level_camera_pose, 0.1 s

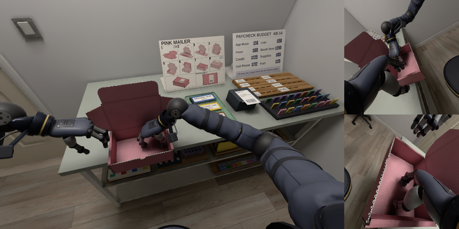R -83 512 336, 1 100 1, -100 1 -1, 51, tips 15 13 124, 24 79 125, 6 79 125, -10 40 66, -21 39 60. L -257 406 259, 21 98 0, -91 19 -37, 48, tips 15 -16 124, 24 -78 126, 6 -78 126, -10 -40 66, -22 -40 58. Base. Head -12 45. Camera 1329, 0 70 71, 100 0 0
R479628334501600501400501499051t500500500i500500500m500500500r500500500l500500500 L436602315521598500409519463048t500500500i500500500m500500500r500500500l500500500 B500500500 E500500

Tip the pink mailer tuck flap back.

R481633334507600500400507499054i501502501m500504501r500500499 L431598316534594499416530455048t500501500m500499500l500500501
